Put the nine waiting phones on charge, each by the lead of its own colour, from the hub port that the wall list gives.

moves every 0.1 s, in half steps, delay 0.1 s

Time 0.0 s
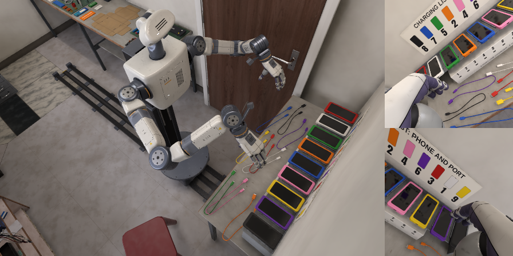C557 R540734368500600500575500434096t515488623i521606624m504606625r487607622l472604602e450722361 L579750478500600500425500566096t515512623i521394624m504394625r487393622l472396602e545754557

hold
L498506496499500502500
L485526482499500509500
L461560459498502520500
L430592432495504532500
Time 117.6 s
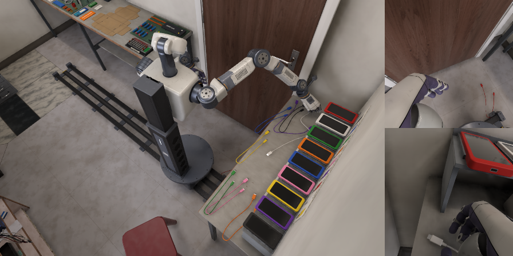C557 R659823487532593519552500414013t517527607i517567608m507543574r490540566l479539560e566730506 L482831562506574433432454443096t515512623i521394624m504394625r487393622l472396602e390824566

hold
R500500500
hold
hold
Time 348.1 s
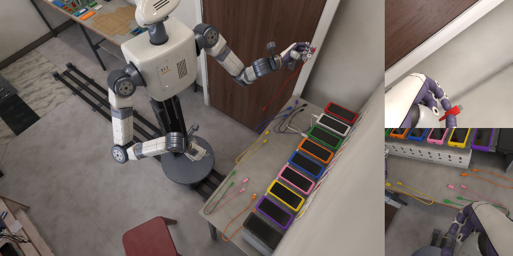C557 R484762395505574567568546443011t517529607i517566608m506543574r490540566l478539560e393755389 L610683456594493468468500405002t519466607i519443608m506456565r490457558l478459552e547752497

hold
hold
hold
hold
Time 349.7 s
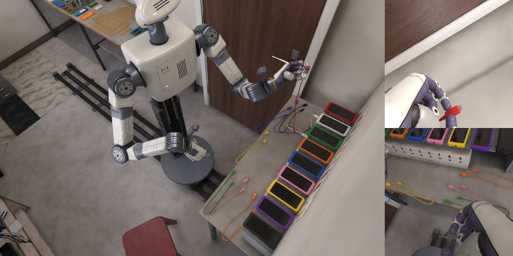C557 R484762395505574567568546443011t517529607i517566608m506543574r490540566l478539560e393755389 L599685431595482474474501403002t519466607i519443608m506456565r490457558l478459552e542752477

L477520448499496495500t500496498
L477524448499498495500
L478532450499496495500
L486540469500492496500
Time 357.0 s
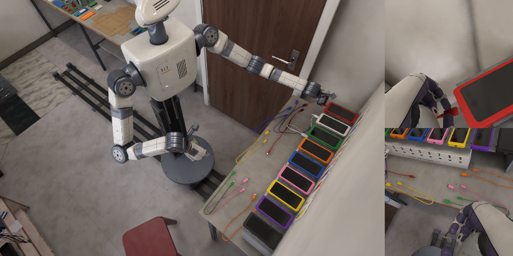C557 R484762395505574567568546443011t517529607i517566608m506543574r490540566l478539560e393755389 L661797472523595481431502427000t515463606i518441609m506456563r490457556l478458551e561740504

hold
L500502493504490493500
L499502490508482486500
L500500488509484489500
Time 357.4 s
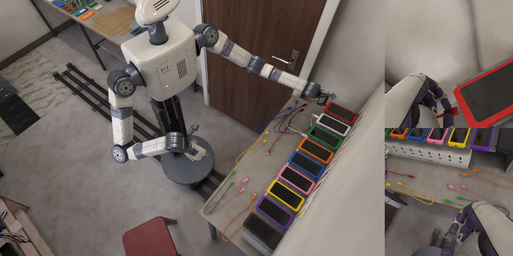C557 R484762395505574567568546443011t517529607i517566608m506543574r490540566l478539560e393755389 L661797472525595482433504426000t516463606i518441610m506455562r490457556l478458551e560740503

L503500490
L508500491
L508500491
hold
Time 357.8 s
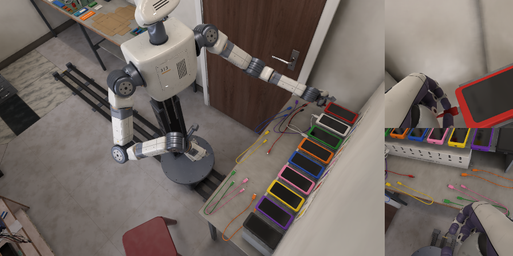C557 R484762395505574567568546443011t517529607i517566608m506543574r490540566l478539560e393755389 L661797472530595488439510421000t515462606i518441610m506455562r490457556l478458551e560741500

hold
L504500489506496494500t508473479i508531471
L504500489511492488500
L505500487509492492500
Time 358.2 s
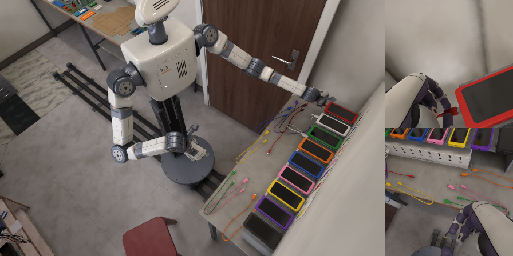C557 R484762395505574567568546443011t517529607i517566608m506543574r490540566l478539560e393755389 L661797472532594490440512421000t515462606i518440610m506455562r490457556l478458551e560741499

L508500486
L510500487499500497500
L510500487
hold
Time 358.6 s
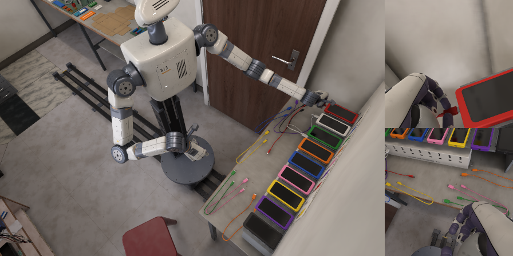C557 R484762395505574567568546443011t517529607i517566608m506543574r490540566l478539560e393755389 L661797472536593495444518419000t515462606i518440610m506455562r490457556l478458551e560741496

hold
L511500488500502500500t509474480
hold
hold
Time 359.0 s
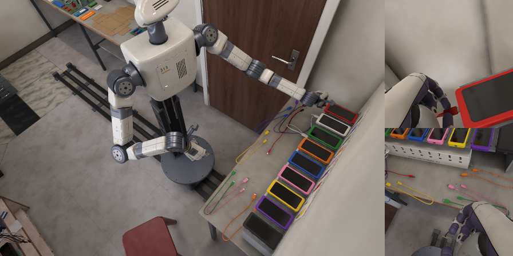C557 R484762396505574567568546443011t517529607i517566608m506543574r490540566l478539560e393755389 L661797471536593495444518419000t515462606i518440610m506455562r490457556l478458551e560741496

L507500488507496500500
L508498486513492501500
L509498484510494499500
L513498482
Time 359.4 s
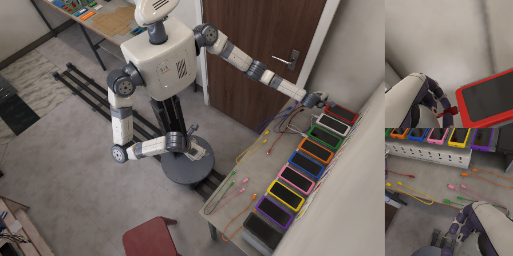C557 R484762396505574567568546443011t517529607i517566608m506543574r490540566l478539560e393755389 L661797471536593501446522419000t515462605i518440610m506455562r490457556l478458551e561740493

L514500483t509474482i509532470
L517500482500502500500t507474479i508532472
hold
hold
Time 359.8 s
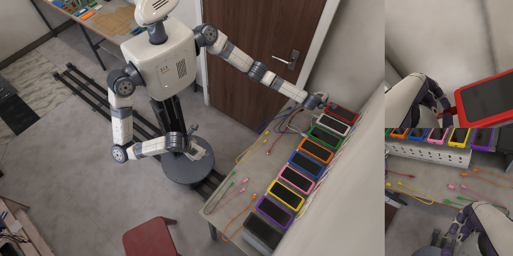C557 R484762396505574567568546443011t517529607i517566608m506543574r490540566l478539560e393755389 L662797471536593503447523419000t515462605i518440610m506455562r490457556l478458551e562739490

hold
hold
hold
hold
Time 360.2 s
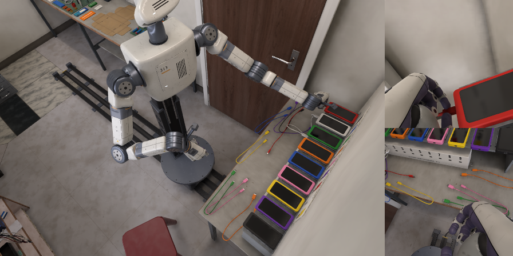C557 R484762396505574567568546443011t517529607i517566608m506543574r490540566l478539560e393755389 L662797471536593503447524418000t514461604i518439610m506455562r490457556l478458551e562738489

hold
hold
hold
Lt508476482i508531474
L506498497t504487493i504518490
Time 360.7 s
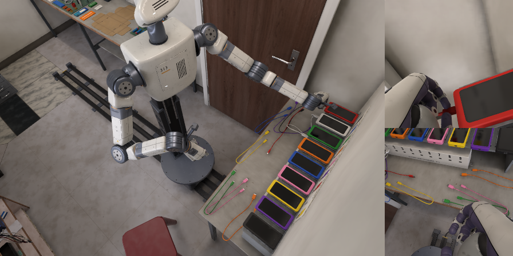C557 R484762396505574567568546443011t517529607i517566608m506543574r490540566l478539560e393755389 L662797471536593503447524418000t514461604i518439610m506455562r490457556l478458551e562738489

L504498505500500500500t500501500i500501500
L503500506t500502500i500497500
L502500504500500500500t500504500i500494499
Lt501508500i499492499m500501503r500501502l500501502
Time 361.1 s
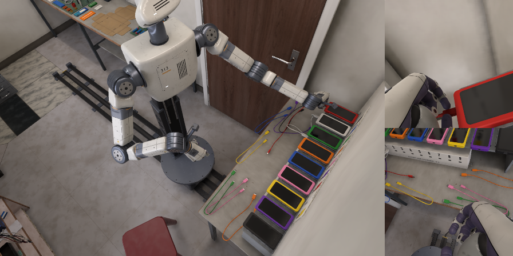C557 R484762395505574567568547443011t517529607i517566608m506543574r490540566l478539560e393755389 L662797471536593503447524418002t514463605i518438610m506455562r490457556l478458551e562739491

L498500503t502509501i499496498m500501506r500502504l501502503
L492498507t503506501i500499499r500502507l501502505
L485494510i500501499m500500506r500500504l500500504
L477490517m500500505r500500504l500500502
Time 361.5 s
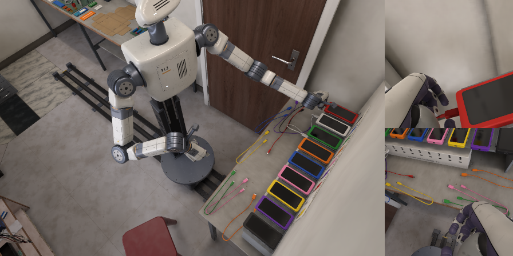C557 R484762395505574567568546443011t517529607i517566608m506543574r490540566l478539560e393755389 L662796472537593503447524418012t516472605i517433608m506456568r490459561l478461555e561740492

L473490519t501500501i500501500m500501505l500500502
L479492516i500501500r500500502
Lr500500502
Lm500500501l501500502
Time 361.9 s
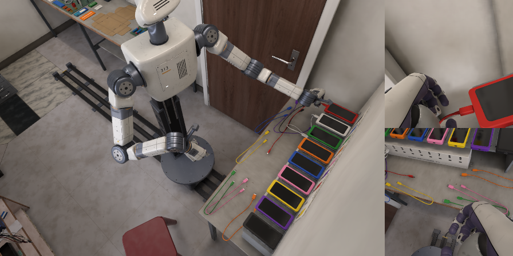C557 R484762395505574567568546443011t517529607i517566608m506543574r490540566l478539560e393755389 L657794475537593503447524418011t517472606i517434608m506457574r490459564l478460558e558743500

Lr500501501
Lr500501501
hold
L502504501495504501500
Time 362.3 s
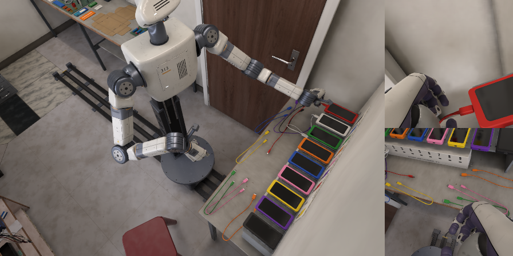C557 R484762395505574567568547443011t517529607i517566608m506543574r490540566l478539560e393755389 L657795475536593503447524418011t517472607i517434608m506457574r490460566l479461559e558743500

L506508501484514500500
L510512503475520499500
L510512503472522500500e491500555
L510510503472522500500
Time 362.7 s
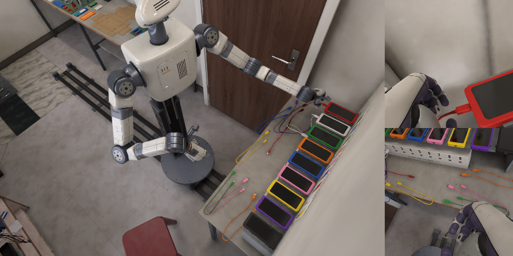C557 R484762395505574567568546443011t517529607i517566608m506543574r490540566l478539560e393755389 L658797475536593488439514422011t517472607i517434608m506457574r490460566l479461560e557744505

L508512502472522500500
L506510501477518500500
hold
hold
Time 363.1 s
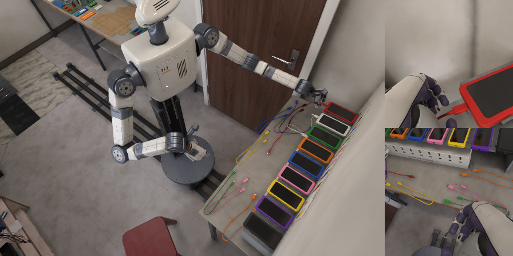C557 R484762395505574567568546443011t517529607i517566608m506543574r490540566l478539560e393755389 L660799474533589467429500430011t518472607i517434608m506457574r490460566l479461560e555743514

hold
Lt500495500i501505500
hold
Li501505500
Li500505500
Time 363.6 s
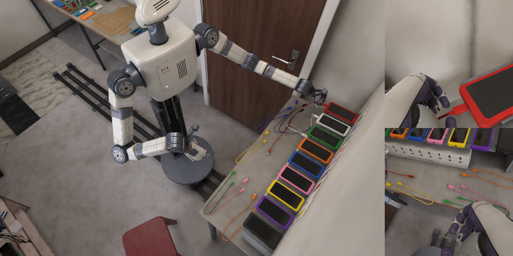C557 R484762395505574567568546443011t517529607i517566608m506543574r490540566l478539560e393755389 L660798474533589467429500430005t518468607i518438608m506457574r490460566l479461560e555743515

Lt500499500i500505500
Lt500498500i500505500
Lt500497500i501505500
Lt500497500i501505500
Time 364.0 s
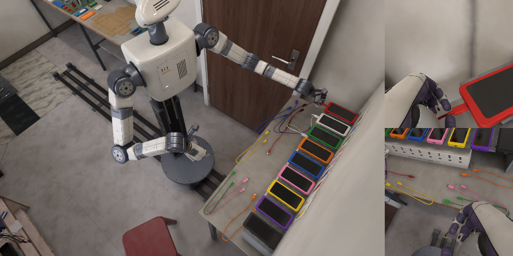C557 R484762395505574567568546443011t517529607i517566608m506543574r490540566l478539560e393755389 L660798474533589467429500430000t517466607i518444608m506457574r490460566l479461560e555743515

Lt500501500i501505499
Li500505499
Lt501494496i501506496m500500499r500500499
Lt503480489i504516488m500500497r500500497l500500498
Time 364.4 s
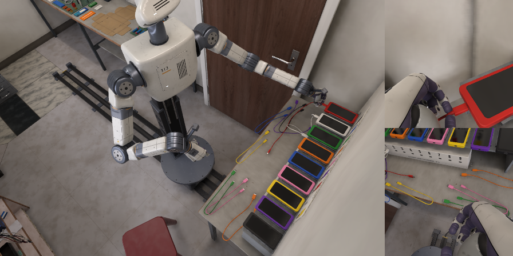C557 R484762395505574567568546443011t517529607i517566608m506543574r490540566l478539560e393755389 L660798474533589467429500430000t517466607i519449608m506457574r490460566l479461560e555743515

Lt504471479i506523478
Lt505471477i507525476m500500497r500500497l501500497
Lt505472478m500500497r500500497
Lm500500497r500500497l501499498
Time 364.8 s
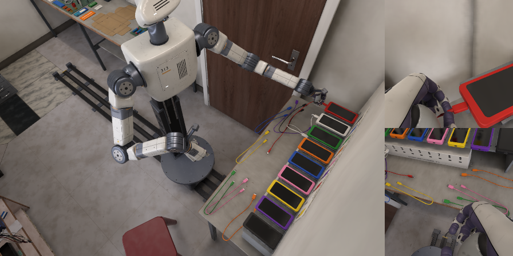C557 R484762395505574567568546443011t517529607i517566608m506543574r490540566l478539560e393755389 L660799474533589467429500430000t518460604i520451605m506457570r490460563l479460557e555743515

Lt504476482i506522481m500500497r500500497l500500498
Lt503478484i505520483m500500497r500500497l500500498
L500498500501498503500t502481488i504517487m500500497l500500498
L499496497504494505500t501485491i503514490m500500497r500499497l500499498
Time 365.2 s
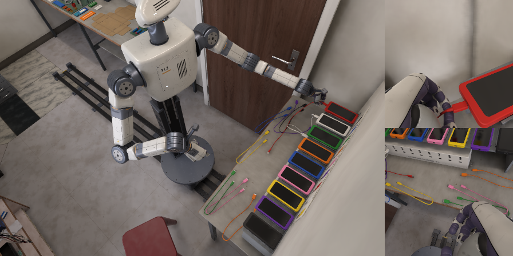C557 R484762395505574567568546443011t517529607i517566608m506543574r490540566l478539560e393755389 L660799474532589467429500430000t518459606i520452607m507456567r490460559l479460554e555743515

L499494497507492508500i503514489m500500497l500499498
L499494497508492509500t502485490r500499498l500499498
L499496497508494507500m500499498r500499499l500499498
L499498497
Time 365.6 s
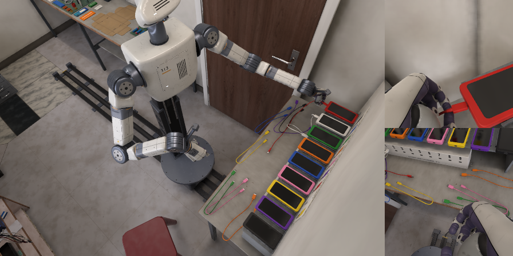C557 R484762395505574567568546443011t517529607i517566608m506543574r490540566l478539560e393755389 L659798474529592473433500426000t518460606i520452607m507456563r490459557l478459552e557742512

L501498498r499499499
L503500499r499499499
Lr499498499
L501500498
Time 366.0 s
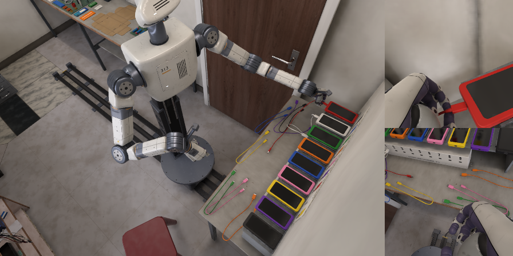C557 R484762395505574567568546443011t517529607i517566608m506543574r490540566l478539560e393755389 L660798474529592474433500426000t518460606i520452607m507455562r490458556l478458551e558742510

Lt503481488i504517486r500499500
Lt503479485i504519483
Lt502488493i502508493m500500501r500500501l500500501
Lt502487493i502509493m500500503r500501502l501501502
L501500498496496502500t502482489i503513489r500501503
L499500497491490504500t506471475i507526473r500501501
L498500496487484506500m500500499r500500499
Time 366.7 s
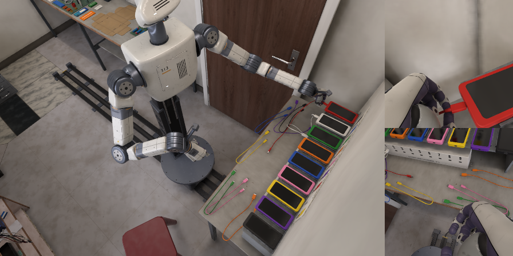C557 R484762395505574567568546443011t517529607i517566608m506543574r490540566l478539560e393755389 L660798474529592474434499425000t517459606i520451607m507455565r490458558l478459552e558742510

L497502494487482506500r500499498l500499499
L499502495490486506500
Lm500500499l500499499
L503498499
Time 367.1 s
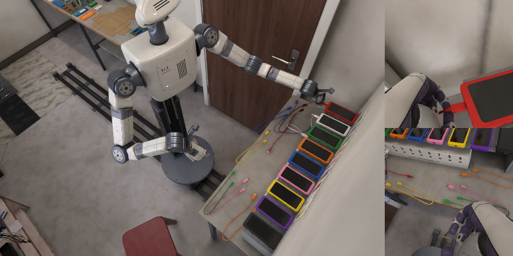C557 R484762395505574567568546443011t517529607i517566608m506543574r490540566l478539560e393755389 L659798473528591469443490419000t517458606i519450607m507455564r490457557l478458552e558742507

Lr500500499
L504498498
hold
hold
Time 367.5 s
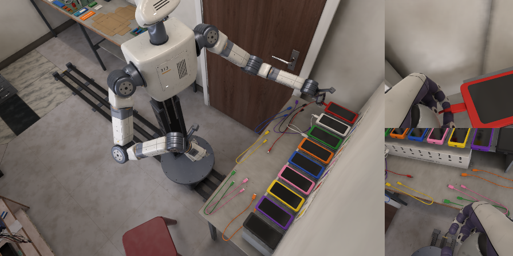C557 R484762395505574567568546443011t517529607i517566608m506543574r490540566l478539560e393755389 L659798473528591469443489418000t517458606i519450607m507455563r490457556l478458551e558742507

L503500495500492500500
L502500492500486500500
L503498490502490501500
L505498491
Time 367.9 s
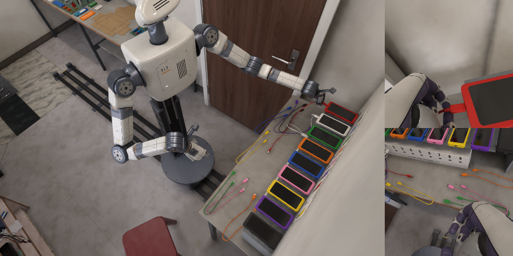C557 R484762395505574567568546443011t517529607i517566608m506543574r490540566l478539560e393755389 L659798472530591470448489415000t517458606i519450607m507455563r490457556l478458551e558742505

hold
L506500494
hold
hold
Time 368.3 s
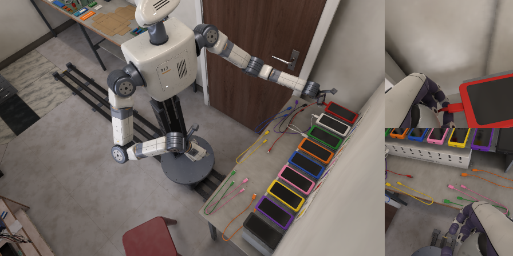C557 R484762395505574567568546443011t517529607i517566608m506543574r490540566l478539560e393755389 L660798472530591471449490415000t517458606i519450607m507455563r490457556l478458551e559742503

hold
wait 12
L500500500
L499500502
L496500502
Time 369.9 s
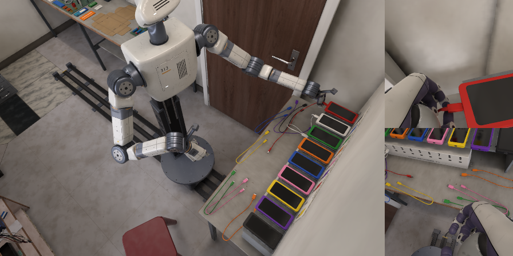C557 R484762395505574567568546443011t517529607i517566608m506543574r490540566l478539560e393755389 L660798472530591471449490415000t517458606i519450607m507455563r490457556l478458551e559742503

L495500504
L494500506
L494500506
hold
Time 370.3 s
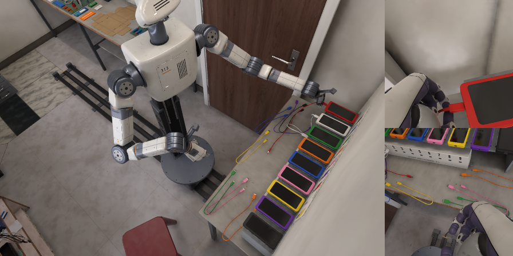C557 R484762395505574567568547443011t517529607i517566608m506543574r490540566l478539560e393755389 L659798472530591471449490415000t517458606i519450607m507455563r490457556l478458551e558742504

Lt505475479i506525477m500499499r500499499l500500499
Lt504478483i505522481m500499498r500499498l500499498
Lt503482487i504519485
Lt503484489i504517487
L500500500t502490492i502510491m500501502r500501502l500501501
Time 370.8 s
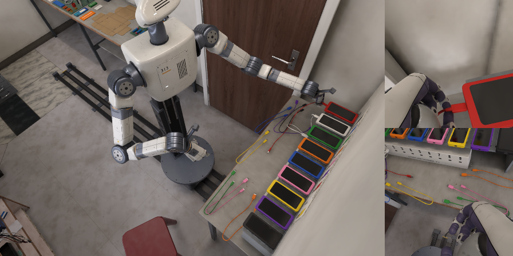C557 R484762395505574567568546443011t517529607i517566608m506543574r490540566l478539560e393755389 L658798473529591471449490415000t517459606i520450608m507454561r490456554l478457549e558743505

L500502500t501501498i500497498m500503507r500502506l501502505
L500504500t500509500i498487500m500502511r500503508l501503506
Lt500510501i498487501l501503509
L502500501503504499500t500510502i498489501m500500503
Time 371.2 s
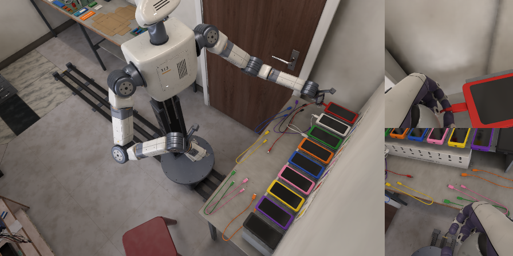C557 R484762395505574567568546443011t517529607i517566608m506543574r490540566l478539560e393755389 L659798473529591471449490415000t518463605i519443607m507457570r490459561l478460555e558743505

L502498504505508499500t500505501i499496501m499500502r500500502
L501496505509510496500t500501500m499500503r500500502
L500494507511512497500m500500502r500500502
L500494504511512497500i500501500m500499501r500500502
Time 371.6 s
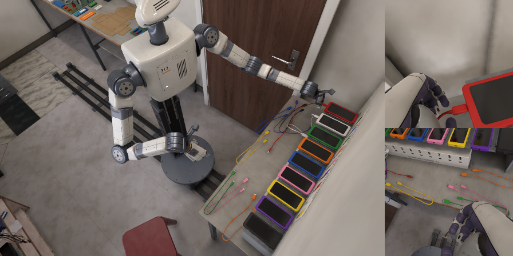C557 R484762395505574567568546443011t517529607i517566608m506543574r490540566l478539560e393755389 L659798474529592474444495417008t517470607i517436608m506457574r490460564l479461560e558743506

L501494503508510498500
hold
L500498500501502498500
hold
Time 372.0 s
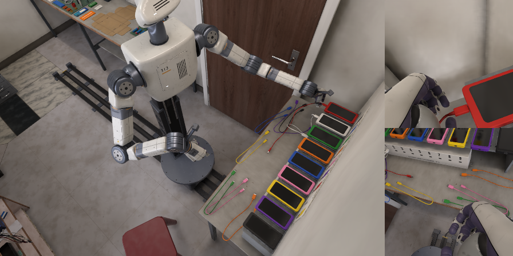C557 R484762395505574567568546443011t517529607i517566608m506543574r490540566l478539560e393755389 L659797474529593477439499421008t517469606i518436608m506456574r490460566l479461560e558742508

hold
Lt500496500i501505500
hold
Lt500496500i501506500
Li500506500
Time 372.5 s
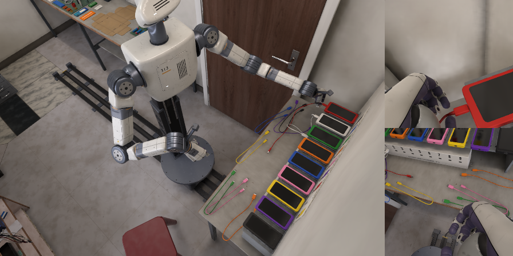C557 R484762395505574567568546443011t517529607i517566608m506543574r490540566l478539560e393755389 L659797474530593477439500421004t517467607i518440608m506456574r490460566l479461560e558743508

L500502500t500498500i500506500
Lt500498500i501506500
Lt500498500i501504499
Lt500497500i501505499
